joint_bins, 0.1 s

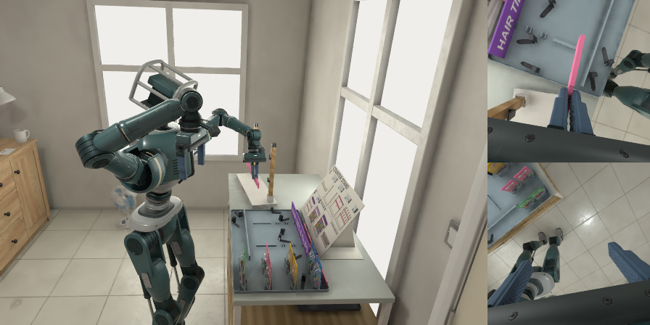R joints 166 57 -128 97 -50 115 -145, 333 -338 509, 1 0 -100, 0 -100 0, 110. L joints 49 94 -53 129 -81 67 -27, 345 317 201, 17 -31 -94, -87 -49 0, 5. Torso joints 490. Base. Camera 779 -1202 933, -29 88 -38, 95 32 3

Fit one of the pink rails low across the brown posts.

128 128 128 128 128 128 128 255 128 141 123 122 140 124 109 0 128 128 128 128
